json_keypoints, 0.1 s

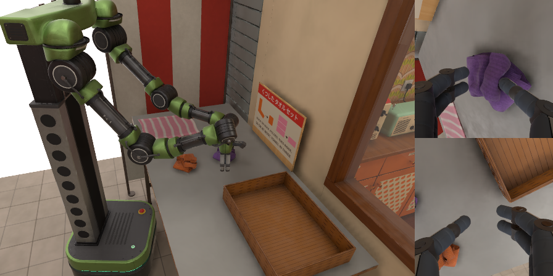R 636 -193 933, 5 1 -100, -6 -100 -1, 35, tips 0 -27 145, 12 25 146, -12 25 146. L 677 36 853, 17 66 -74, -18 -71 -68, 41, tips 0 30 145, 12 -28 147, -12 -28 147. Base. Camera 531 -1168 1713, 2 83 -55, 100 0 4
{"right": {"points": [629.7, -194.4, 1052.8, 637.3, -165.5, 933.3, 634.2, -220.7, 932.6], "thumb": [0.0, -27.0, 145.2], "index": [11.5, 25.4, 146.2], "middle": [-11.5, 25.4, 146.2]}, "left": {"points": [656.2, -43.1, 941.7, 671.3, 14.0, 833.0, 682.5, 57.1, 874.0], "thumb": [0.0, 29.5, 145.5], "index": [11.5, -28.1, 146.7], "middle": [-11.5, -28.2, 146.6]}, "base": [0.0, 0.0, 0.000]}

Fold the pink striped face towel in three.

{"right": {"points": [629.9, -192.7, 1052.1, 637.6, -161.8, 932.6, 634.3, -221.0, 931.8], "thumb": [0.0, -29.2, 145.1], "index": [11.5, 27.5, 146.1], "middle": [-11.5, 27.6, 146.2]}, "left": {"points": [647.9, -76.3, 982.0, 663.0, -18.9, 873.4, 674.1, 23.8, 914.2], "thumb": [0.0, 29.7, 145.6], "index": [11.5, -28.6, 146.9], "middle": [-11.5, -27.9, 146.5]}, "base": [0.1, 0.1, 0.000]}
